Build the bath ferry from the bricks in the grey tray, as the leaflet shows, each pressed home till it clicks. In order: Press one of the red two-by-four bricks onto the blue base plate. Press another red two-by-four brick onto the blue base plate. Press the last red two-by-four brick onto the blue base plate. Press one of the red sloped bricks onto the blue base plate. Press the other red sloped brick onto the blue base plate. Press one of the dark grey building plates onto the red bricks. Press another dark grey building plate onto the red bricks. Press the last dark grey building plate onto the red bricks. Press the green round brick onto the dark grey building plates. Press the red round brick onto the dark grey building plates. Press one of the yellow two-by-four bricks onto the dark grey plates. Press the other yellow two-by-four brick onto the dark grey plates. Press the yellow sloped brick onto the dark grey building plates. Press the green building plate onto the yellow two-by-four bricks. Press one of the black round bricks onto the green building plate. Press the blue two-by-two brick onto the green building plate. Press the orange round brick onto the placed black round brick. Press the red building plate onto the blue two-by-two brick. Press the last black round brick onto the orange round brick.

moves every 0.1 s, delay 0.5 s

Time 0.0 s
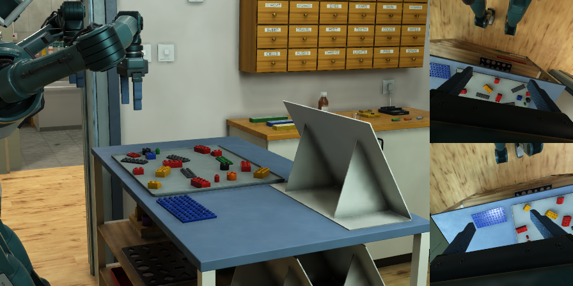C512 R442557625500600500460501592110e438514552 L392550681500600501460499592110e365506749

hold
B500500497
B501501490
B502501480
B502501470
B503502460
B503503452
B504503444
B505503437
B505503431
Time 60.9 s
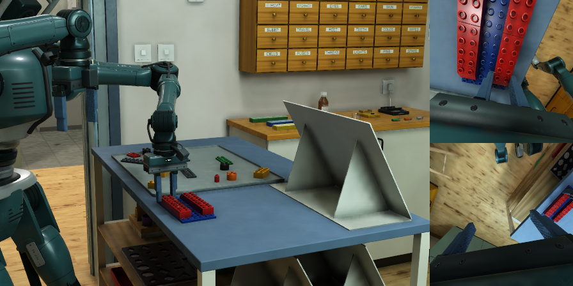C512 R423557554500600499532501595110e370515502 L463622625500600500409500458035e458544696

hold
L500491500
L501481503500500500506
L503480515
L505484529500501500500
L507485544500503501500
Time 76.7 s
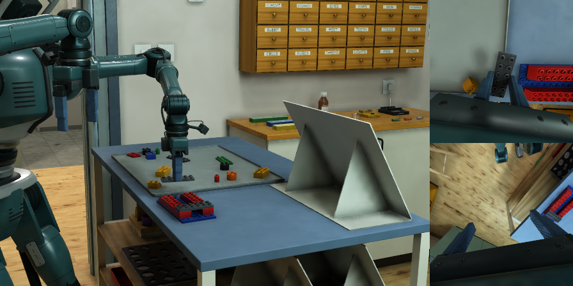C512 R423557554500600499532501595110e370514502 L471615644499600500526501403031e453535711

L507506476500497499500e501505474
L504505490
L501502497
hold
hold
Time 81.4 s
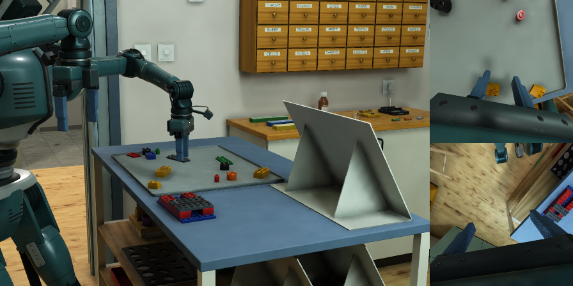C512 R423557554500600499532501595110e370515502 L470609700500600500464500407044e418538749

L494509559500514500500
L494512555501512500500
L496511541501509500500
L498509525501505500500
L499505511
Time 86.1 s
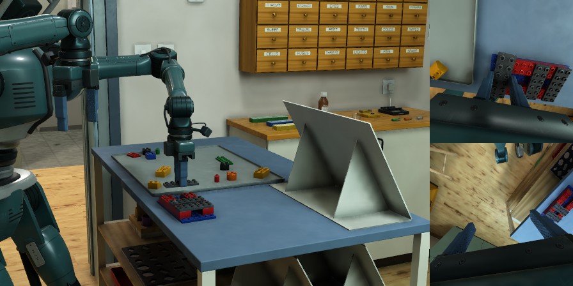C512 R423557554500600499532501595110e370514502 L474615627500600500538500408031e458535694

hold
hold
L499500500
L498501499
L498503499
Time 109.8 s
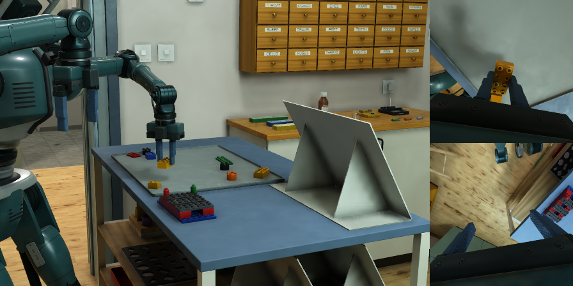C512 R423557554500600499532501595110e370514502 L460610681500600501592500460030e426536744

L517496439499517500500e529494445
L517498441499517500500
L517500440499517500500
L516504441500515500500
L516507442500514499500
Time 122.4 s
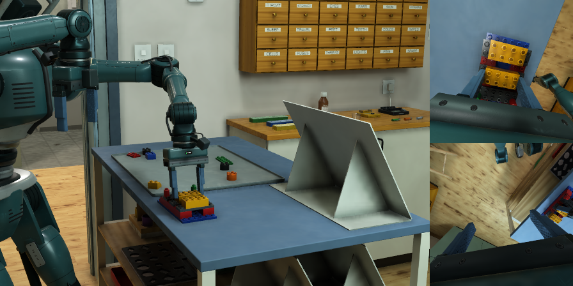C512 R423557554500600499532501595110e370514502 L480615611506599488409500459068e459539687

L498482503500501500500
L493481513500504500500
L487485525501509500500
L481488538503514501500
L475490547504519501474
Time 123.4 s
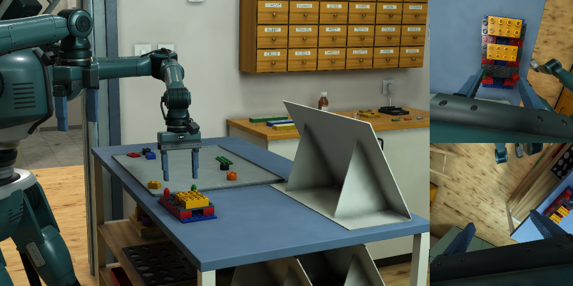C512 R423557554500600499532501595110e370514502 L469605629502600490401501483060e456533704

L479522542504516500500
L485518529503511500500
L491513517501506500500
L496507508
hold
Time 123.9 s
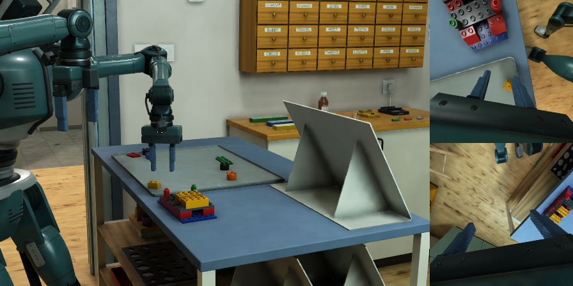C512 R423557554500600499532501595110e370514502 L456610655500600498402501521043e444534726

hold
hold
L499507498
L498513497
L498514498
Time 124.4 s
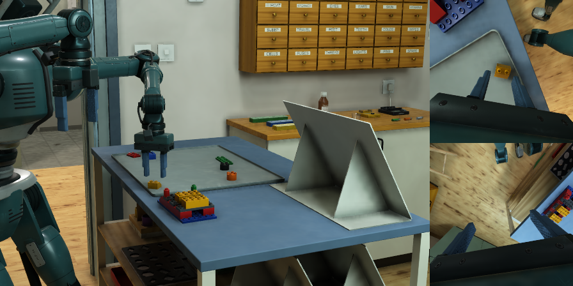C512 R423557554500600499532501595110e370514502 L451616663500600500405500532043e439537733

L499511499
L500506500
L501502500
hold
L500500500500500500478
hold
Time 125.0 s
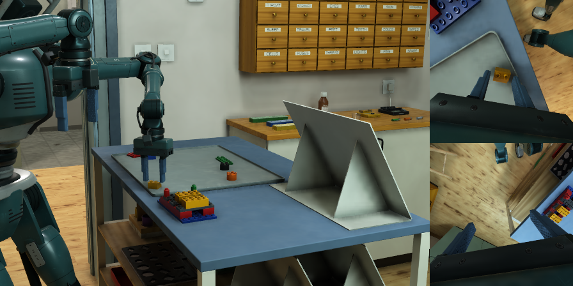C512 R423557554500600499532501595110e370514502 L451621663500600500405500532043e440539731

hold
hold
hold
hold
L500487499500498500500
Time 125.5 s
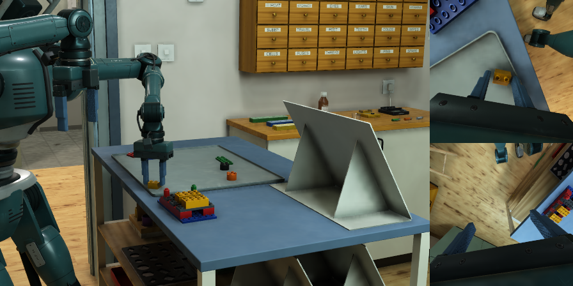C512 R423557554500600499532501595110e370514502 L451622663500600500405500532034e440539731

L501474498500496500500e498487501
L504469493500493500500e502485496
L507470486500490500500
L512477477500488501500
L517484469500485501500
L522492460500481500500
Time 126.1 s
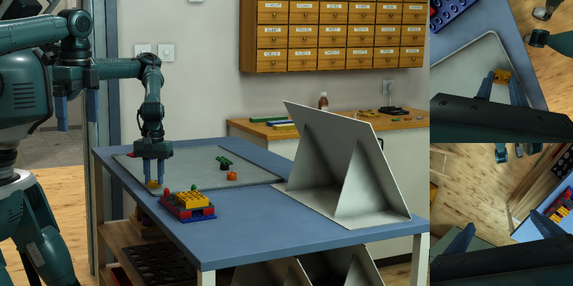C512 R423557554500600499532501595110e370514502 L451616662500600500404500529030e440537732

L527497452500478500500
L531499445499475500500
L531501445499475500500
L526505453499480499500
L520510465499485499500e508503463
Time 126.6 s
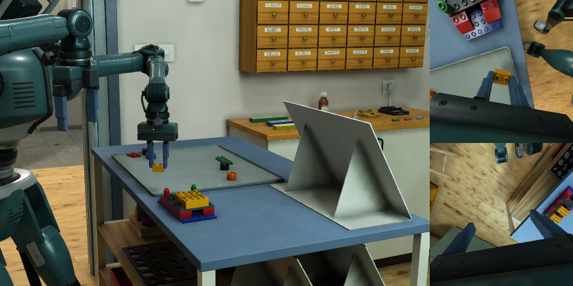C512 R423557554500600499532501595110e370514502 L458606651500600500400500507030e449532720

L511516482500490499500e504505479
L504518494500495499500
L501512500
hold
hold
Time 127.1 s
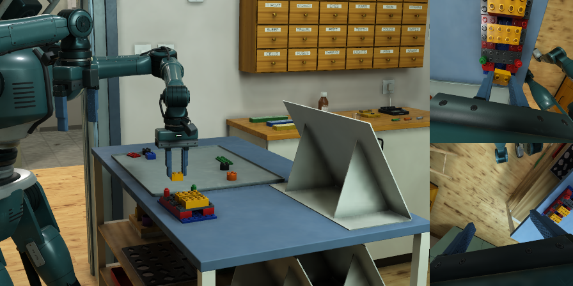C512 R423557554500600499532501595110e370514502 L473607624500600500406500466030e458533693

L500500500
hold
L500499500500499501500
L499499499
L499503499
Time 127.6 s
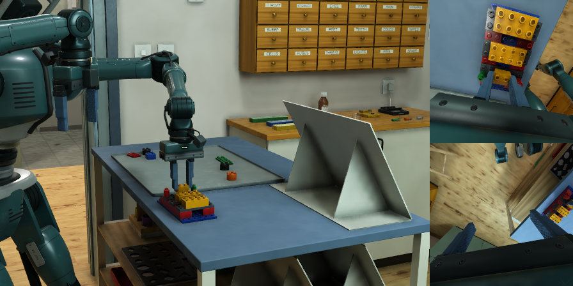C512 R423557554500600499532501595110e370514502 L475613621501600500409501460030e459535691

L500507500
L500507500
L500504500
hold
hold
L500506500
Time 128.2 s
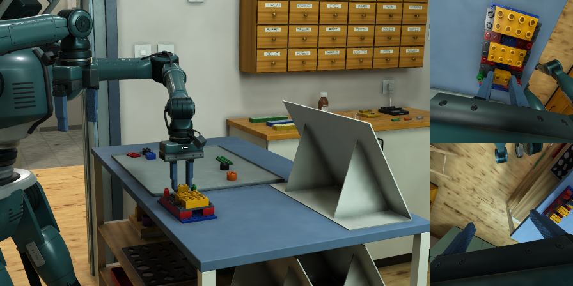C512 R423557554500600499532501595110e370514502 L475614621500600500409500459030e459536690

L500510500
L500513500
L500513500
L500514500
hold
hold
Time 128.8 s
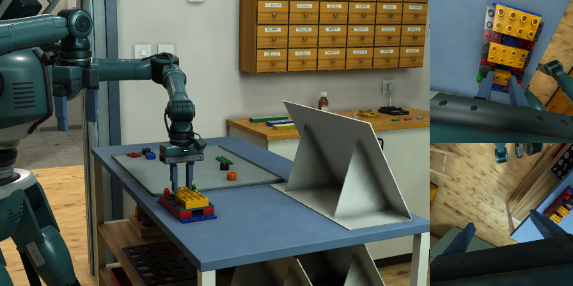C512 R423557554500600499532501595110e370514502 L475615621500600500409500459030e459537690

L500507501
L500502501500500500510
L500501500500500500507
L500499500
hold
hold
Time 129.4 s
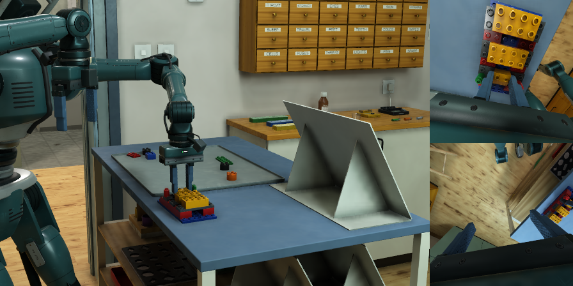C512 R423557554500600499532501595110e370514502 L475615621500600500409501459030e459537690

hold
L500490501
L501481505500500500506
L505480518
L509484534
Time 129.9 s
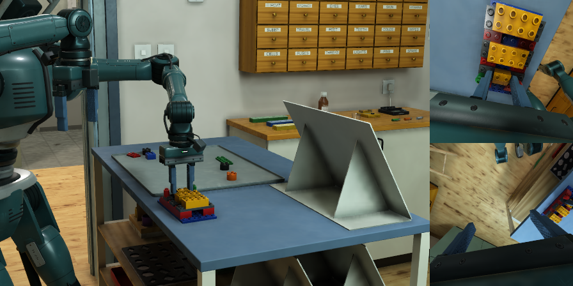C512 R423557554500600499532501595110e370514502 L475615621500600500409501459037e459537690

L513488549500501500500
L516491559e484495548
L516494563500501501500e480496548
L516496563500501501500e478499544
L516499563500501500500e477502539
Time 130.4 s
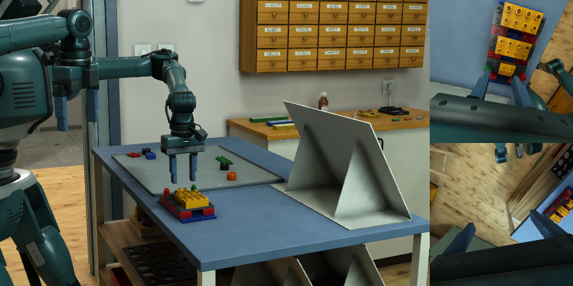C512 R423557554500600499532501595110e370514502 L477608629500600500409501459043e457533698

L517500563501501500500
L517501564501501500500
L517502563500501500500
L516503563500501500500
L516504564
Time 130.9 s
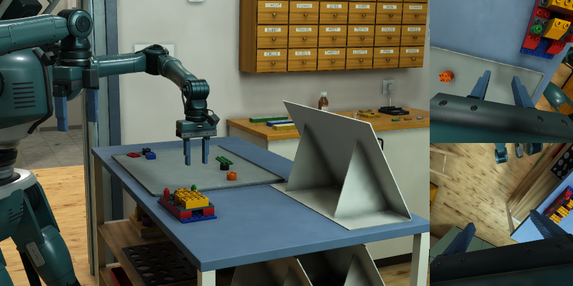C512 R423557554500600499532501595110e370514502 L485605662500600500408500461043e446532724

L516505564501502499500
L517506563e488502510
L517507562500501500500e494500505
L516509561500501500500
L515514558
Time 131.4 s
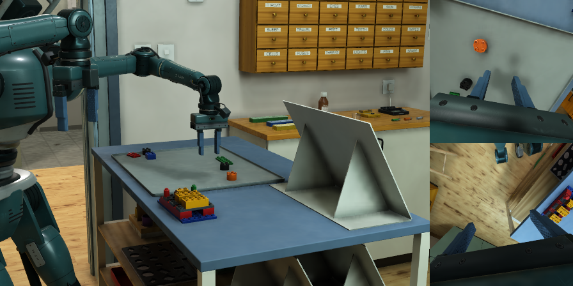C512 R423557554500600499532501595110e370514502 L494606697500600500407499462043e434536738

L513517551
L510516537
L507512522
L504506509
L501502503
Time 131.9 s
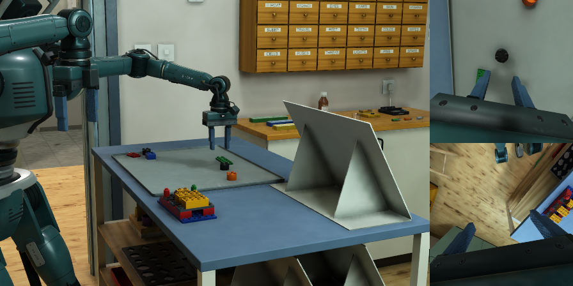C512 R423557554500600499532501595110e370514502 L502611731500600500407499464043e431537741

hold
hold
L501510500500502500500
L501520501
L501522501500502500500
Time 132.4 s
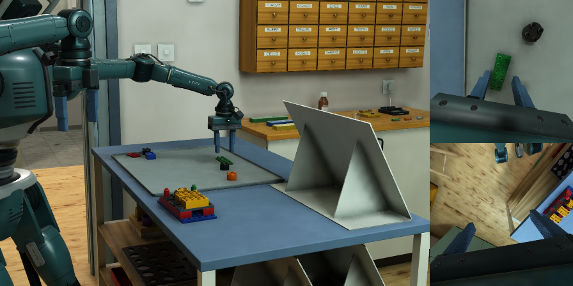C512 R423557554500600499532501595110e370514502 L505616743500600500406500465043e434540738

L500518501
L500510500
hold
hold
L500500500500500500478
hold
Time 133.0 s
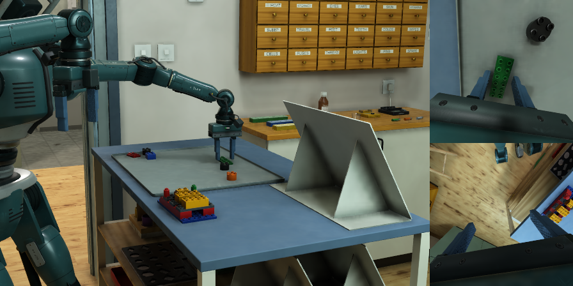C512 R423557554500600499532501595110e370514502 L506625743500600500405500467043e436543736

hold
hold
hold
hold
L500489500
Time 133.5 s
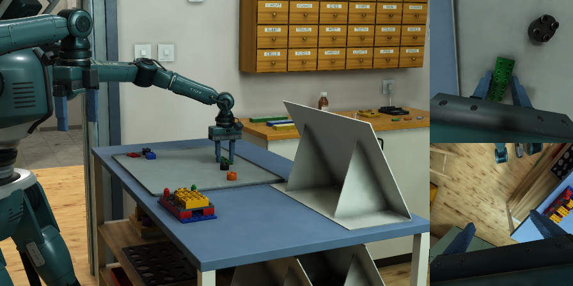C512 R423557554500600499532501595110e370514502 L506625743500600500405500467032e436544735

L499479498
L498476489500499500500
L496478478
L494476466
Re500501500 L492472455500499500500e494487506
L490474447
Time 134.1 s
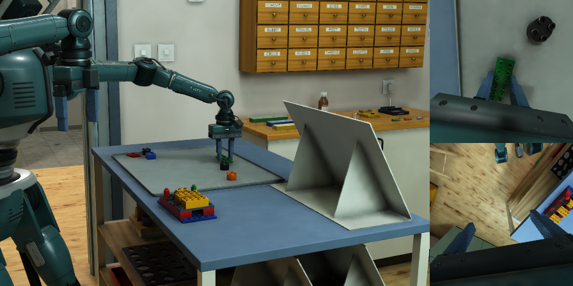C512 R423557554500600499532501595110e370514502 L506621743500600500405500467031e435542737

L489480442
L489485441500499501500
L489487439
L489489438499499500500
L489491437499499500500e518490481
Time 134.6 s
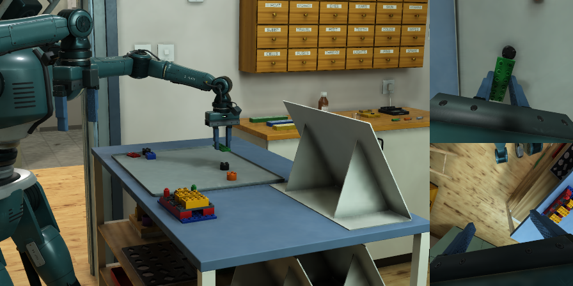C512 R423557554500600499532501595110e370514502 L501606719501600501406501466031e431536740

L489493437500499501500e521489476
L489493438500499501500
L488495437499499500500
L488497438499498500500
L489498437
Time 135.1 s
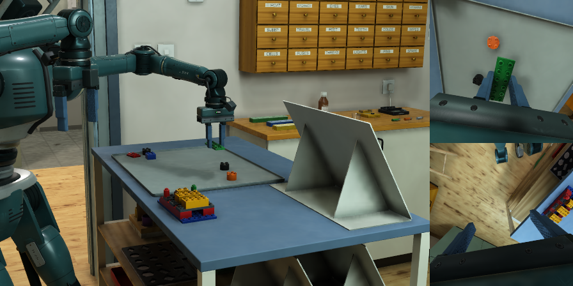C512 R423557554500600499532501595110e370514502 L496600686501600501407501464031e438533734

L489499436
L488501437500499500500e519495454
L488503437
L489506438499499500500
L489512440499499500500
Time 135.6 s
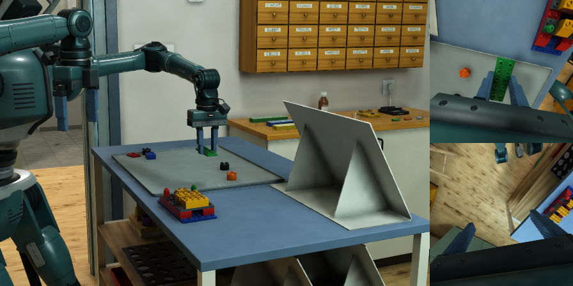C512 R423557554500600499532501595110e370514502 L490598655500600500408500462031e450530716

L489520445
L491526453
L494524468
L497518482500499500500
L499510493
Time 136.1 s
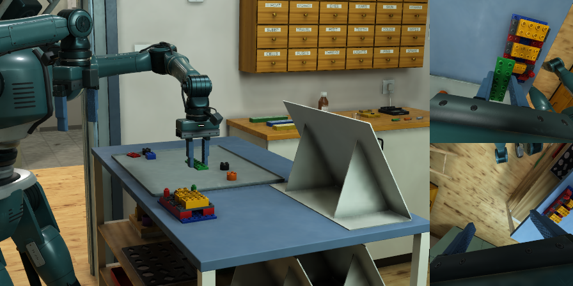C512 R423557554500600499532501595110e370514502 L484600621500600501408500460031e459530689

hold
hold
hold
L500487500
L500476503
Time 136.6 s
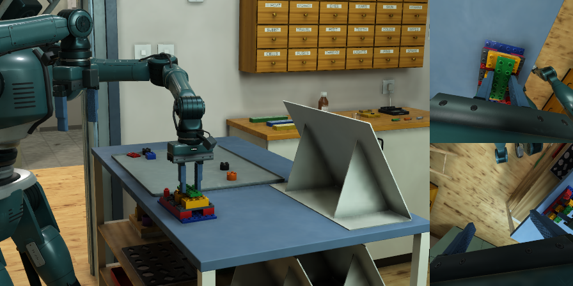C512 R423557554500600499532501595110e370514502 L482611605500600501409500459031e459537674

L497481515
L493494530
L491500544e498492543
L490500553
L489500555501500500500
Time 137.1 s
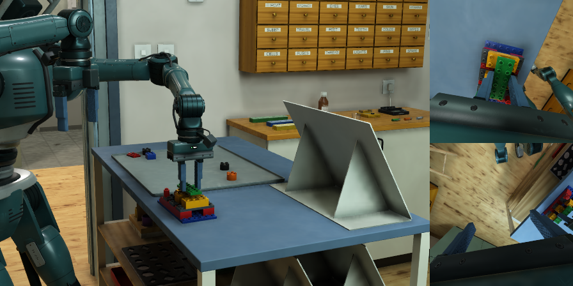C512 R423557554500600499532501595110e370514502 L482606606500600500409500459031e459534675

L489500556
L489500556502500501500
L488500557
L488501557
L489501556e471500545
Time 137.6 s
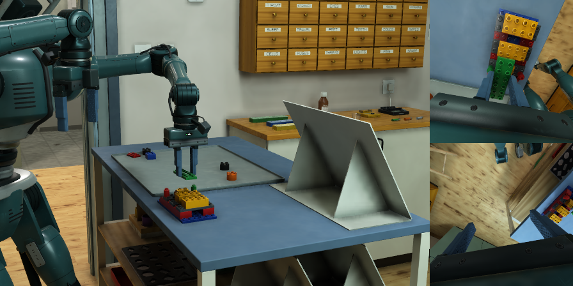C512 R423557554500600499532501595110e370514502 L476604629500600500409500459031e457530699

L490500548502500501500e473501537
L492502538e476504530
L496511521
L499522507
L501528500
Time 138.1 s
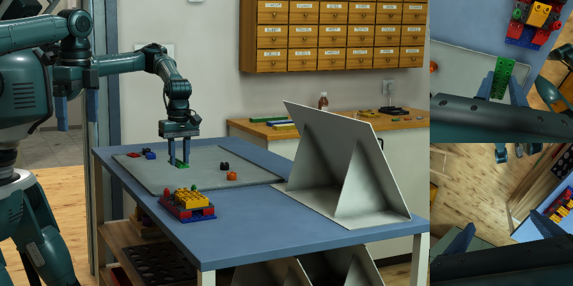C512 R423557554500600499532501595110e370514502 L469604660499600501409500459031e444531726

L501531499
L500529500
L500525500
L500518500
L500510500
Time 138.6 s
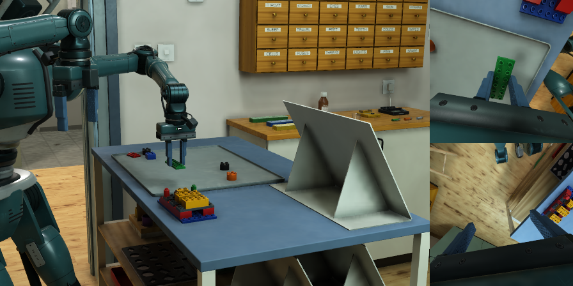C512 R423557554500600499532501595110e370514502 L467612670498600503409500459031e439534733

L501504500
hold
hold
L500500500500500499513
hold
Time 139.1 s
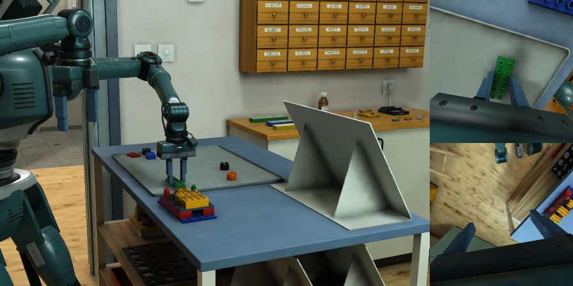C512 R423557554500600499532501595110e370514502 L467624670499600503409500459031e441538731

hold
hold
L500498500
L500490500
L500481499
L500476499e497489503
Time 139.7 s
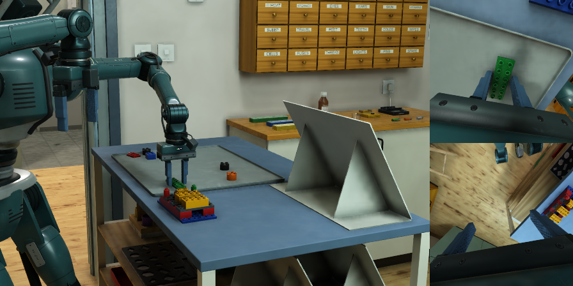C512 R423557554500600499532501595110e370514502 L467624670499600503409501459044e441538731

L500478500
L498491504499500500500
L497505507497500500500
L498507506
hold
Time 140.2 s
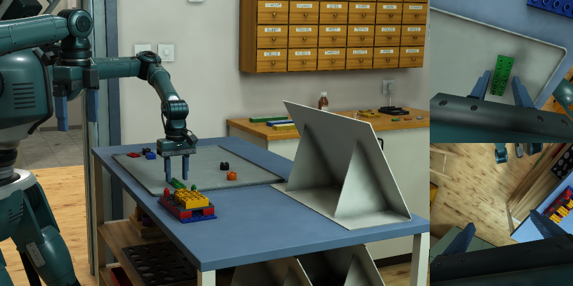C512 R423557554500600499532501595110e370514502 L467618670499600503409501459044e440536732

hold
hold
L500495499
L501491498500500499500
L502498496500501499500
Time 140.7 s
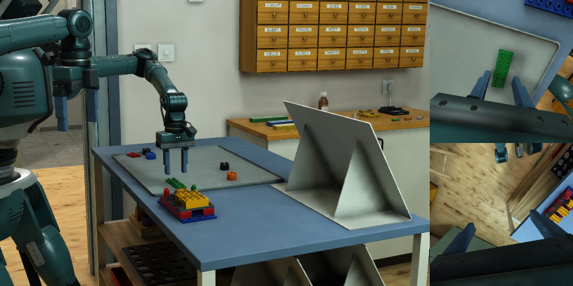C512 R423557554500600499532501595110e370514502 L466616672500600500409500459044e437536735

L502507495
L501508496
hold
L500500500
hold
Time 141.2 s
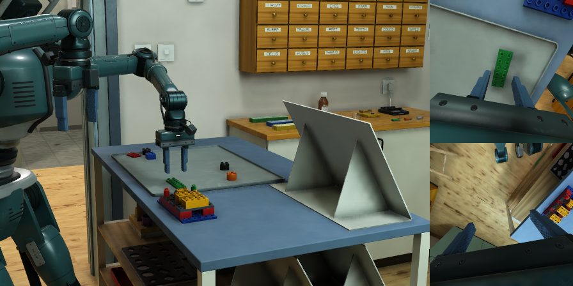C512 R423557554500600499532501595110e370514502 L467614671500600500409500459044e437535735

L500501500
L501509500
L501517500
L500519500
L500516500
L500510500
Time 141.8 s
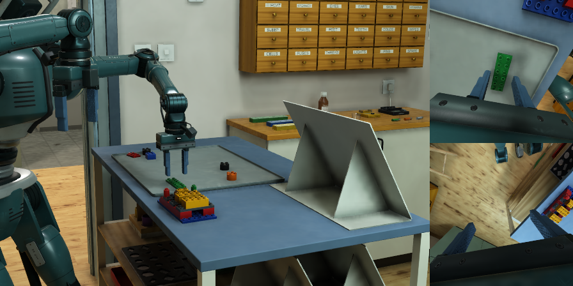C512 R423557554500600499532501595110e370514502 L467616670500600500408500460044e438536734

hold
L500500501
L500500501500500500478
hold
L500500500
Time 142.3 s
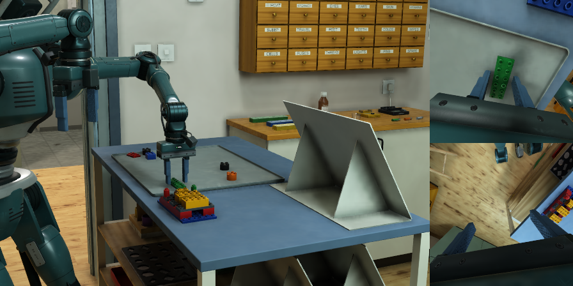C512 R423557554500600499532501595110e370514502 L467624670500600500408500460044e440538732

hold
hold
hold
L500490499
L501480495
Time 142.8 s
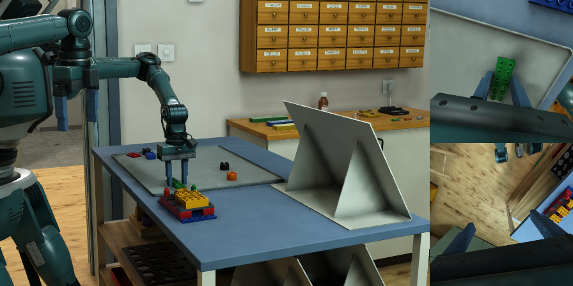C512 R423557554500600499532501595110e370514502 L467625670500600500408500460031e440539732

L503477483
L506478469e518488477
L510476455
L512475446
L512478440
L513483437499500500500
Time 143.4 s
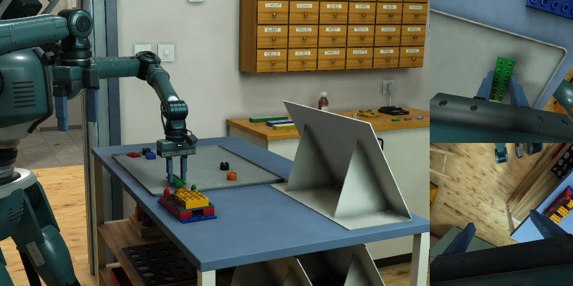C512 R423557554500600499532501595110e370514502 L468619668500600500408500460031e441537731

L513490438
L513496438
L513504440e510504440
L512510446499499500500
L509512461
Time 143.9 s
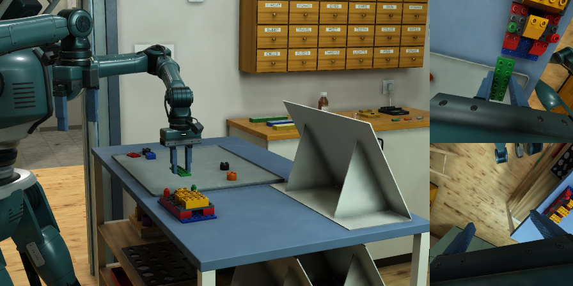C512 R423557554500600499532501595110e370514502 L474607641500600501408501460031e455531707

L505511477
L503507490
hold
L501500500
hold
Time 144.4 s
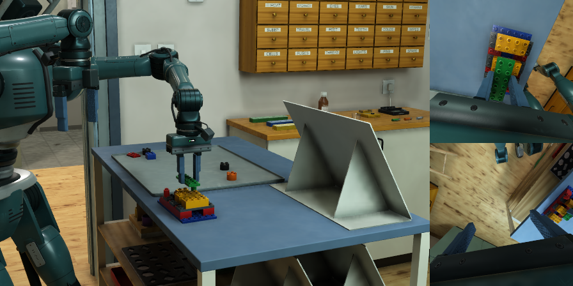C512 R423557554500600499532501595110e370514502 L481608610500600501409500459031e460534677

L500500500
L500502500
L500504500
L500505500
L500504500
hold
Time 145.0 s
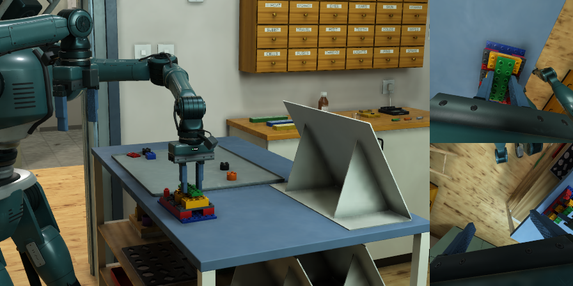C512 R423557554500600499532501595110e370514502 L482610606500600500409500459031e459536674

hold
hold
L500506500
L500512500
L500515500
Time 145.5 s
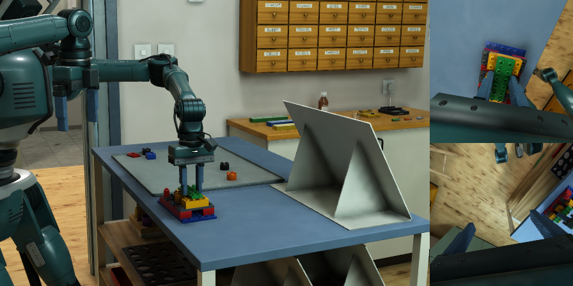C512 R423557554500600499532501595110e370514502 L482612606500600500409500459031e460537674

L500518500
L500518500
hold
hold
L500508500
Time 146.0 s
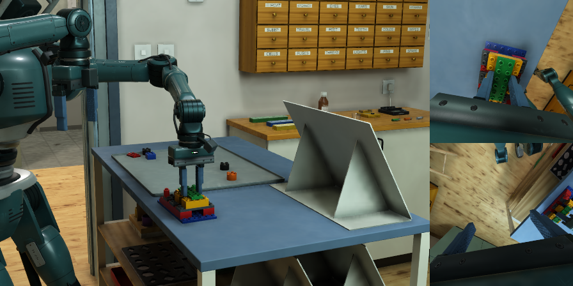C512 R422557554500600499532501595110e370514502 L482613606501600500409501459031e459537674

L500501500501500501510
L500499500501500501507
hold
hold
hold
hold
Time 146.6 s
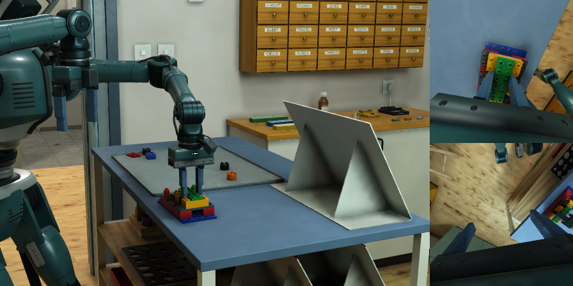C512 R423557554500600499532501595110e370514502 L483613606501600500409501459036e459538674

L501490502
L501482507500500500506
L505481521
L508485538500499500500
L511490553500497500500
L513494561500497500500
